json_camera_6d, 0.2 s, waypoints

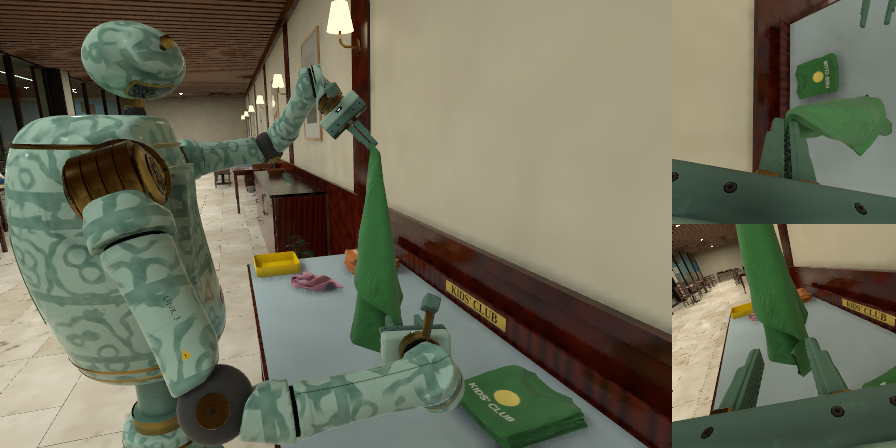R 129 189 756, -2 -13 99, 100 -4 2, 44. L 83 -193 940, 68 73 -10, -71 68 18, 3. Base. Camera 659, -3 -97 -23
{"right": {"position": [0.129, 0.189, 0.756], "rotation": [-0.034, -0.991, -0.128, 0.999, -0.037, 0.019], "gripper": 0.044}, "left": {"position": [0.083, -0.193, 0.940], "rotation": [-0.195, 0.050, -0.980, -0.708, 0.684, 0.175], "gripper": 0.003}, "base": [0.000, 0.000, 0.000]}

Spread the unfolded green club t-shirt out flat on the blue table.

{"right": {"position": [0.129, 0.189, 0.756], "rotation": [-0.034, -0.991, -0.129, 0.999, -0.037, 0.019], "gripper": 0.044}, "left": {"position": [0.083, -0.193, 0.939], "rotation": [-0.266, 0.101, -0.959, -0.730, 0.628, 0.269], "gripper": 0.006}, "base": [0.000, 0.000, 0.000]}
